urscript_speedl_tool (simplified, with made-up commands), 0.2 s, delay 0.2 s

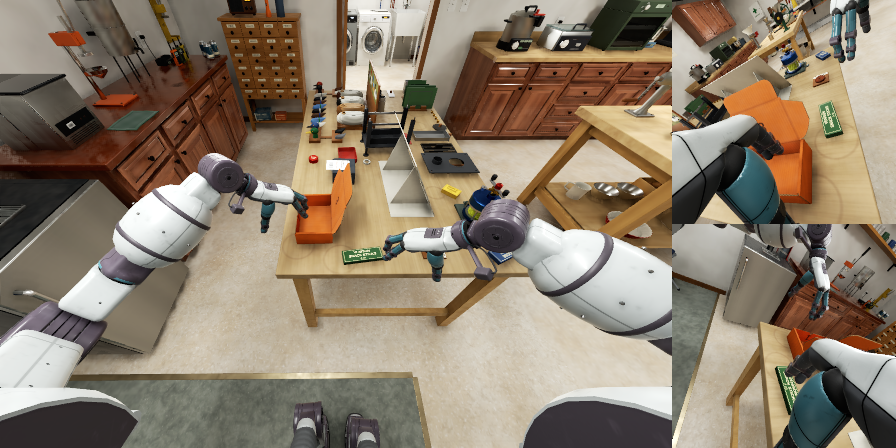R 212 558 318, 1 100 0, -86 1 50, 119, tips 21 -13 152, 30 130 154, 6 130 154. L -168 557 485, 0 100 1, -87 0 -50, 119, tips 22 14 152, 29 -127 154, 6 -130 155. Base. Head 0 50. Camera 1534, 0 77 64, 100 0 0

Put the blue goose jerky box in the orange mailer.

right: speedl(in_tool([0.000, 0.000, 0.000, 0.00, 0.00, 0.00]), a=5)
right: rq_move(0)
right: set_thumb([0.000, 0.000, 0.000])
right: set_index([0.000, 0.000, 0.000])
right: set_middle([0.000, 0.000, 0.000])
left: speedl(in_tool([0.000, 0.000, 0.000, 0.00, 0.00, 0.00]), a=5)
left: rq_move(0)
left: set_thumb([0.000, 0.000, 0.000])
left: set_index([0.000, 0.000, 0.000])
left: set_middle([0.000, 0.000, 0.000])
set_base([0.000, -0.058, 0.08])
set_head([0.00, 0.00])
